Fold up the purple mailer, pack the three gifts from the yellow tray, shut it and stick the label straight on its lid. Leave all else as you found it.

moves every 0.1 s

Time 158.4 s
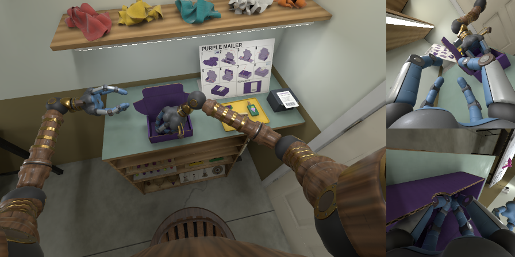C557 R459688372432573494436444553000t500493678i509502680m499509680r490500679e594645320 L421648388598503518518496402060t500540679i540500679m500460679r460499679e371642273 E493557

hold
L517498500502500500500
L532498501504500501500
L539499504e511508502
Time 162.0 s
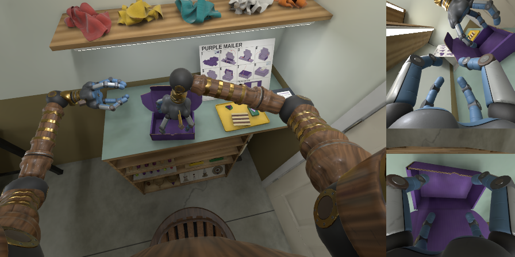C557 R481667373485598513418480553138t500420679i578500679m500578679r421500679e594617344 L418647396598505521519526405060t500540679i540500679m500461679r461500678e372639280 E493557

R536490502504502485500 L475521496506492515500t500499500i499500500m500501500r501500501e490499484
R538494503501501491500 L488533501509488522500e495508475
R539498504500500495500 L498537505510486525500r499500501e502514471
R539500505499500497500 L503524504507490517500
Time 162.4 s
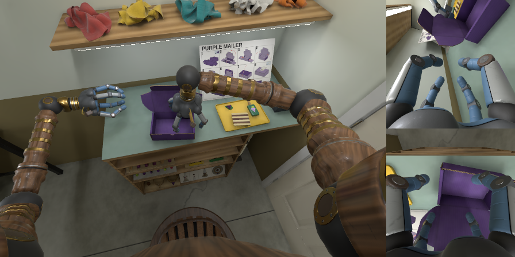C557 R497665375496599516417488554138t500421679i578500679m500579679r421500679e600611346 L413661398587529539524544414057t500539679i539500679m500462679r461500679e370643269 E493557

R538501505 L502507501503496507500
R537502505e529496487
R537503505499500499500
R538503506498499499500
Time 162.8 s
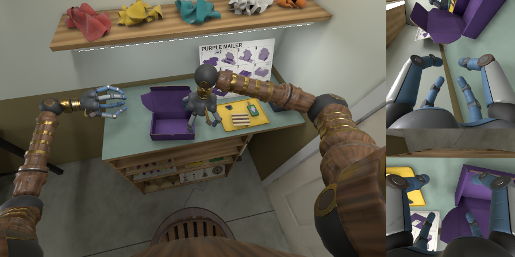C557 R513667378497599514416490554138t500421679i578500679m500579679r421500679e613610339 L413663398586531541524546415058t500539679i539500679m500462679r461500679e371644266 E493557

R537504507
R537504508499499500500
R537505508499499499500e524495485
R536506509499499499500e522494486
